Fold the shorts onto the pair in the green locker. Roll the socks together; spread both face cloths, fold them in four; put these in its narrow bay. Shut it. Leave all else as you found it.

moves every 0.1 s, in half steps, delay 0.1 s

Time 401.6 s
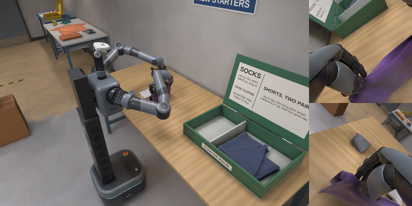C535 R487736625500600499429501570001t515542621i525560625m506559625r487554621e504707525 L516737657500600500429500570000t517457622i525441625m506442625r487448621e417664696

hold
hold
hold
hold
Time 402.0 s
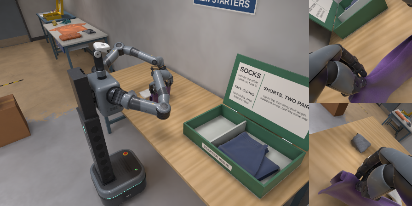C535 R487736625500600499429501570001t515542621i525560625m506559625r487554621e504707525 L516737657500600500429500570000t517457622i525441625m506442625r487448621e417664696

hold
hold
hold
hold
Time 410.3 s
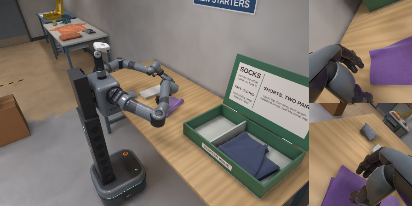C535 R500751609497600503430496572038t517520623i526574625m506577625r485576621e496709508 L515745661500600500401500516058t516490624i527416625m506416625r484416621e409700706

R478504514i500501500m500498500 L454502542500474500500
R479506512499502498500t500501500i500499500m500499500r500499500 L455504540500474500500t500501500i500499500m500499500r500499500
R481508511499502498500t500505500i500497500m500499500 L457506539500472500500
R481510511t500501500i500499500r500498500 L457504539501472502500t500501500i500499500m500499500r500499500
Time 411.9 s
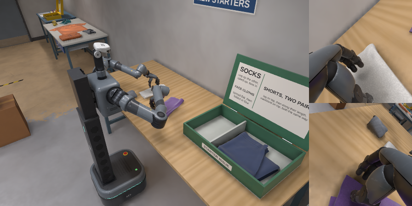C535 R487765616502600498431503573034t517522623i526572625m506572625r485573621e497717513 L486754691500600500414500449062t516492624i527414625m506414625r484414621e379699712

hold
R500500500
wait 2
R500506500
R500510503499500498500
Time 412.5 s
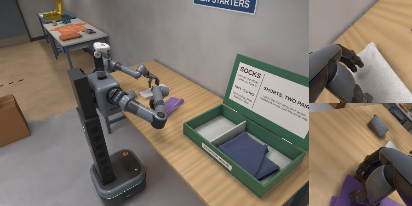C535 R487766616502600498431502573034t517522624i526572625m506572625r485573621e497717513 L486755691500600500414500449062t516492624i527414625m506414625r484414621e379699712

R500508503
hold
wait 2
R500502500
R500504500
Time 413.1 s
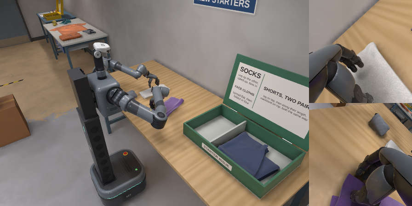C535 R487767616502600498431503573034t517522624i526572625m506572625r485573621e497718514 L486755691500600500414500449062t516492624i527414625m506414625r484414621e379699712

R500506500
R499506498
hold
hold
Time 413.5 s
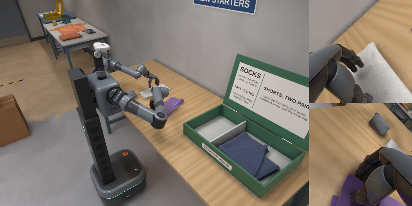C535 R487768616503600498431503573034t517521623i526572625m506572625r485573621e497718514 L486755691500600500414500449062t516492624i527414625m506414625r484414621e379699712

R502506499
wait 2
R500504500
Rt500501500r500495500
Rt501507499i500496499m500498499r501494500
Rt500502500i500498500m500498500r500498500
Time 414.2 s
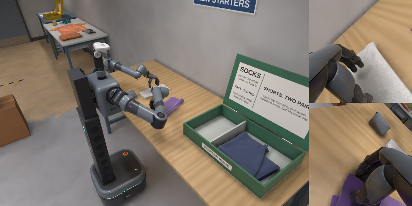C535 R487768616503600497432504573032t517523623i526571624m506572624r485569621e497718514 L486755691500600500414500449062t516492624i527414625m506414625r484414621e379699712

Rt500504500i500496500m500495500r500498500
R499504498498500501500r500497500
Rt500503500i500496500m500495500
R498504501500500500500t500504500i500496500m500495500r500496500
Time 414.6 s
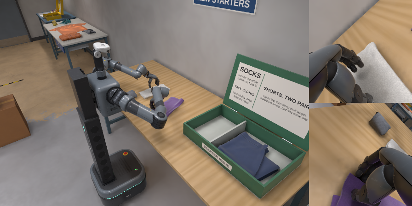C535 R487768616503600497432504573025t516525623i525567624m506567624r486566621e497718514 L486755691500600500414500449062t516492624i527414625m506414625r484414621e379699712

R498504501500500500500i500496500
R498506501499500498500t500505500i500496500m500495500r500495500
Rt500505500i500496500
R500504500t500501500i500496500m500495500r500495500
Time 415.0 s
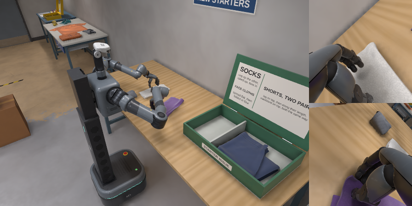C535 R487768616504600496432506573019t516526624i525562624m506561625r486561621e497718514 L485755691500600500414500449062t516492624i527414625m506414625r484414621e379699712

R500504500497500500500i500496500
R498504501i500496500m500495500r501494500
R498504501497500497500i500496500m500495500r501494500
R500504500497500497500i500496500m500495500r501494499
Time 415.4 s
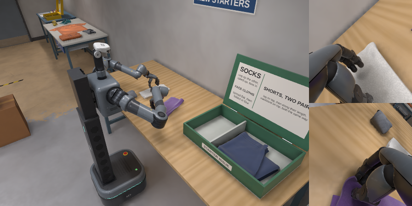C535 R487768616506600494432508573014t516526624i524557625m506555625r487555622e497718515 L486755691500600500414500449062t516492624i527414625m506414625r484414621e379699712

Ri500495500m500495500r501494499
Ri500495500m500495500r500495500
Ri500495500m500495500
R500506500i500495500r500498500
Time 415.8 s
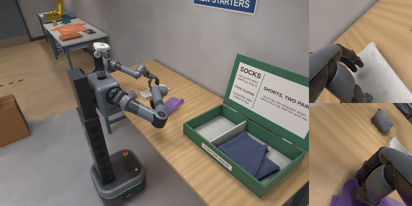C535 R487768617506600493432509573008t516526624i524552625m506549625r487549621e498718516 L485755691500600500414500449062t516492624i527414625m506414625r484414621e379699712

Rt501510498i500496498m500498498
Rt503527492i499487494m500494496
Rt505540483i498481490m500489494
R499504498t506543479i498479488m500488494
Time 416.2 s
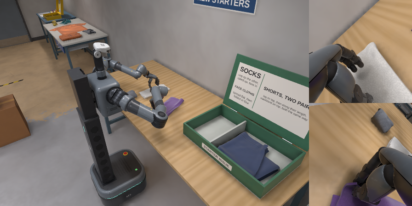C535 R487768616507600493432509573000t516530623i523547624m506546623r487548621e498718516 L486755691500600500414500449062t516492624i527414625m506414625r484414621e379699712

R499502498t506542479i498478488
R502496499
R503488497501500502500t507541479i498476487
R503482495503500503500
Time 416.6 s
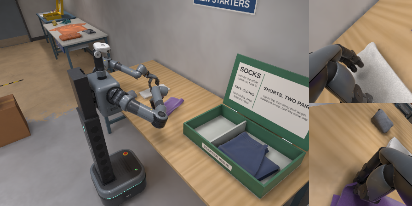C535 R488767616506600494432509573000t516533623i524549624m506546624r487548621e498717515 L486755691500600500414500449062t516492624i527414625m506414625r484414621e379699712

R505478493i498475486
R508478491501500502500t507541479
R509478489501498502500
R512480490
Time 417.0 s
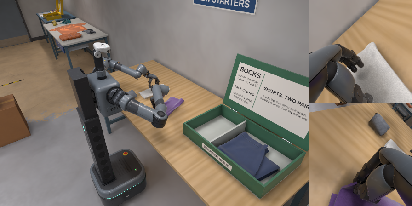C535 R489763614505600495431507572000t516533623i524549625m506547624r487548621e497715513 L486755691500600500414500449062t516492624i527414625m506414625r484414621e379699712

R512482490
R512484487498498501500
R511488488
R509492492
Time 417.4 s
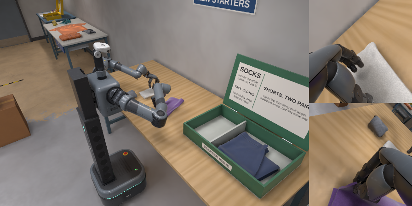C535 R491759612504600495431507572000t516533623i524549625m506547624r487548621e497712511 L486755691500600500414500449062t516492624i527414625m506414625r484414621e379699712

R506494495
R505496496
R503498497
R502500499
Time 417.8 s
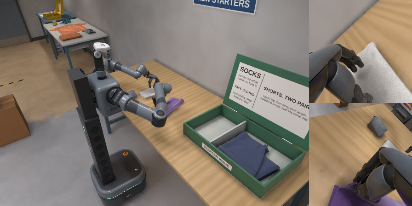C535 R493758611504600495431507572000t516534623i524549625m506547624r487548621e497711511 L486755691500600500414500449062t516492624i527414625m506414625r484414621e379699712

hold
hold
R497502503496498495500
R494502505492498491500
R491504508487500485500
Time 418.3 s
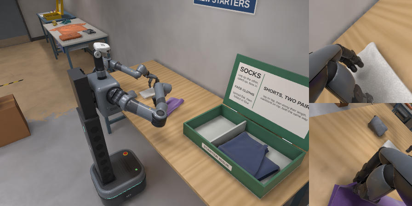C535 R492759611506600492430510571000t516533623i524549625m506547624r487548621e498712512 L486755691500600500414500449062t516492624i527414625m506414625r484414621e379699712

R491506508482500481500
R491508508480500480500
R489508509480498480500
R490508506480498480500
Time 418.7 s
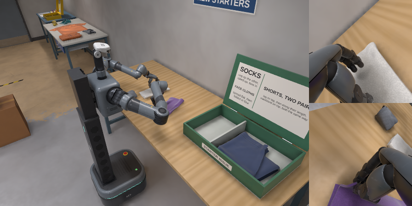C535 R491760612520596480433528569000t516533623i524549624m506547624r487548621e501712520 L486755691500600500414500449062t516492624i527414625m506414625r484414621e379699712

R491508505480498480500
R493510504480498480500
R494512505480498480500
R494514505480498480500
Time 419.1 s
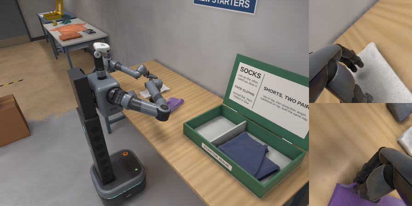C535 R490762613534588467438547562000t516533623i524549624m506547624r487548621e504713530 L486755691500600500414500449062t516492624i527414625m506414625r484414621e379699712

R493512504480496480500
R494510502482496481500
R497508500486496483500
R503504495491496489500
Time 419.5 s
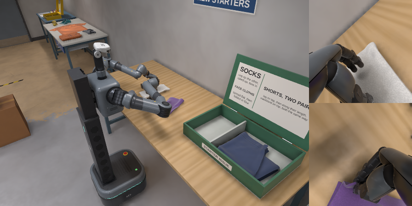C535 R489764613546577456444564553000t516533623i524549624m506547624r487548621e506713539 L486755691500600500414500449062t516492624i527414625m506414625r484414621e379699712

R509502489497496497500
R512502487500496500500
R511500485500496500500
R512500487
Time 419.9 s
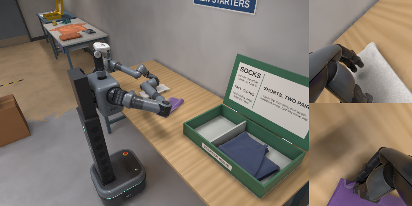C535 R491765611550574456445567550000t516533623i524549624m506547624r487548621e506712537 L486755691500600500414500449062t516492624i527414625m506414625r484414621e379699712

R512500487500498500500
R512500487500496500500
R512500487
R512500487500498500500
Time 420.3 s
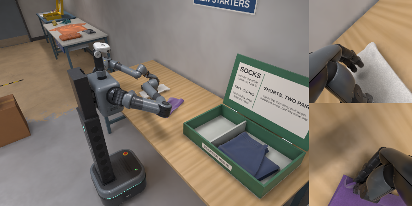C535 R494764608551574457444567549000t516533623i524549624m506547624r487548621e505711533 L486755691500600500414500449062t516492624i527414625m506414625r484414621e379699712

R511500488500496500500
R509500492
R508500494
hold
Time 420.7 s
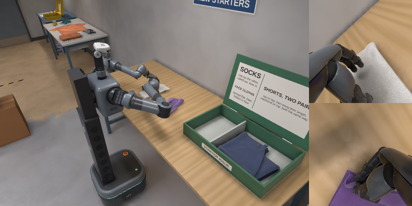C535 R496764606552575458443567548000t516533623i524549624m506547624r487548621e505710531 L486755691500600500414500449062t516492624i527414625m506414625r484414621e379699712

R503500497
R502500499
hold
hold
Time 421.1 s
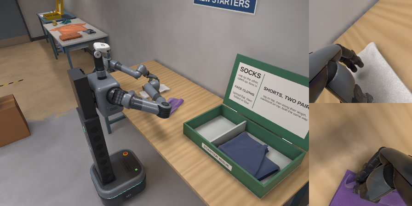C535 R497764606552575458443567548000t516533623i524549624m506547624r487548621e505710530 L486755691500600500414500449062t516492624i527414625m506414625r484414621e379699712

R502492499504500505500
R503484497509500511500
R506478495513500515500
R509474492514500520500
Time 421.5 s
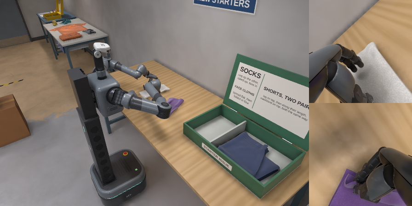C535 R497762606547580462439560551000t516533623i524549624m506547624r487548621e504709526 L486755691500600500414500449062t516492624i527414625m506414625r484414621e379699712

R512472492515500521500
R513472494517500520500
R515472493517500520500
R515472490517500520500
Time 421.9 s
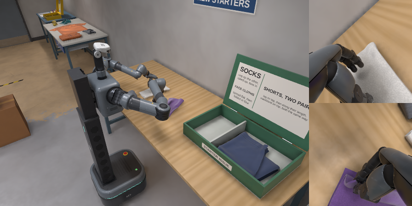C535 R500756604534590473431544557000t516534623i524549624m506547624r487548621e502705518 L486755691500600500414500449062t516492624i527414625m506414625r484414621e379699712

R518474487515500521500e487478466
R518474487514500520500e488476471
R521474488515502518500
R521476488515502518500
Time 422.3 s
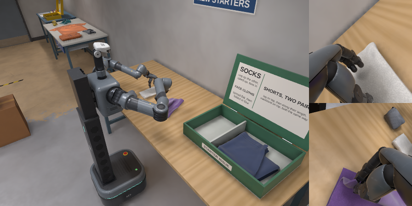C535 R503751602520596483426526562000t516534623i524549625m506547625r487548621e499700511 L486755691500600500414500449062t516492624i527414625m506414625r484414621e379699712

R521476488514500517500
R521476488513500515500
R522478486510500515500
R522478486509500514500
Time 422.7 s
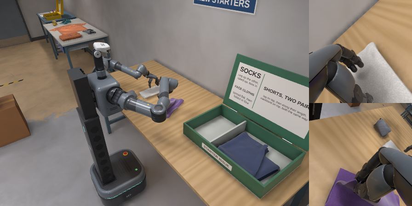C535 R507746600509599493424511564000t516534623i524550625m506547625r487548621e497699507 L486755691500600500414500449062t516492624i527414625m506414625r484414621e379699712

R521480488509500511500
R521482488508500509500
R518486490505500506500
R512490492504500505500
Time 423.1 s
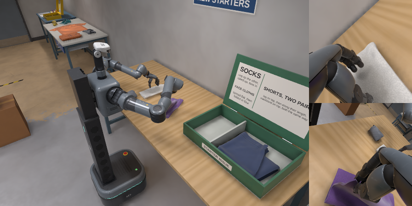C535 R511742598502600499423502564000t516534623i524550625m506547625r487548621e496698505 L486755691500600500414500449062t516492624i527414625m506414625r484414621e379699712

R507494496501500504500
R503496497
R502498499501500502500
hold
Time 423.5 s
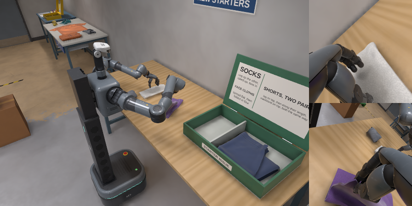C535 R512741597500600500423500564000t516534623i524550625m506547625r487548621e496698505 L486755691500600500414500449062t516492624i527414625m506414625r484414621e379699712

R500500500
hold
hold
hold
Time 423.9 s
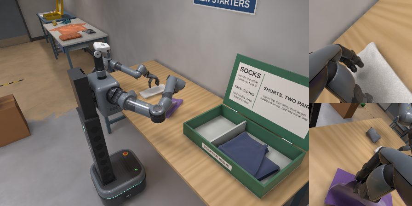C535 R512741597500600500423500564000t516534623i524550625m506547625r487548621e496698505 L486755691500600500414500449062t516492624i527414625m506414625r484414621e379699712

hold
hold
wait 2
R503498497 L501498486499498498500
R509496495500502500500 L502494472499496498500r500501500
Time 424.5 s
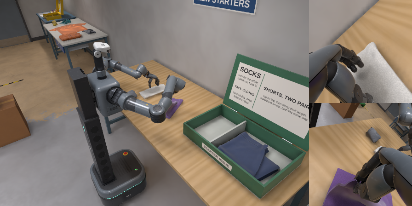C535 R512741597500600500423500564000t516534623i524550625m506547625r487548621e496698505 L486755691500600500414500449062t516492624i527414625m506414625r484414621e379699712

R514494491500506500500 L504492455502492499500t501496500i500502500m500501500
R517494489500508500500 L506490442502490499500t501498500m500502500r500502500
R519494489500508500500 L507490437502490499500t501496500
R519494489500508500500 L507490437502490499500t500492500i500505500m500503500r500502500
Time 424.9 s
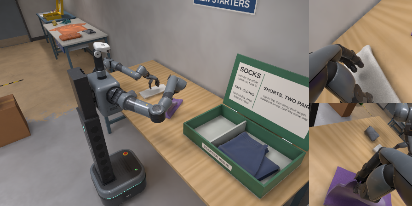C535 R515740595500600500426500567000t516534623i524550625m506547625r487548621e495697504 L487753681501600500417501444058t517490624i527416625m506415625r484415621e386703711

R519494489500508500500t507540479 L507494437500490500500t500499500i500501500m500501500
R518496490500506500500 L506494440500490500500t500495500i500503500m500502500r500502500
R518496490499506498500 L507494437502492499500t500503500i500499500
R518496490499508498500 L507496437502492499500t500502500i500501500m500502500r500502500e555514482
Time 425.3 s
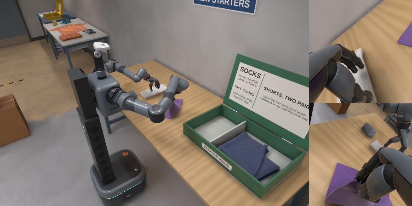C535 R519739593500600500429500571000t515534623i524550625m506547625r487548621e494696503 L488751667502600501422502438051t517485624i527419625m506417625r484417621e397707709

R515496490500508500500 L505498438502490499500e557514478
R515498490500508500500 L505498438502490499500t500501500r500502500e559514474
R516500491500508500500 L505498435500490500500t500495500i500502500m500501500
R516500491500506500500 L507500437500490500500t500498500m500502500r500502500
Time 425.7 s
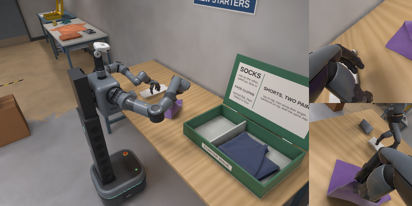C535 R523738591500600499434501575000t515534623i524550625m506547625r487548621e494695502 L489751654503600502426504432052t517487624i527419625m506419625r484419621e410710703

R514500491500506500500 L505502438502490499500t500495500i500503500
R514500491500506500500 L504502436502490499500t500501500i500501500m500502500r500502500e557512459
R514500491500506500500 L504502436502490499500t500501500i500501500r500501500e558488464
R514502491502506499500 L504502436502490499500t500501500r500501500e560468465
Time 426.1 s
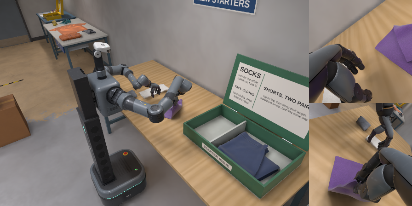C535 R526738589500600500437500578000t515534623i524550625m506547625r487548621e493694501 L490751640503600503432504427047t517484624i526421625m506421625r485421621e422712695

R514502491502508499500 L504504436500490500500i500501500m500501500r500501500e560458462
R514502491500508500500 L504506436500492500500t500498500i500502500m500502500r500502500e556456461
R515500493500506500500 L505506438500492500500t500496500i500503500e553456455
R513502494500506500500 L505506438500490500500t500498500m500502500r500502500e553454448
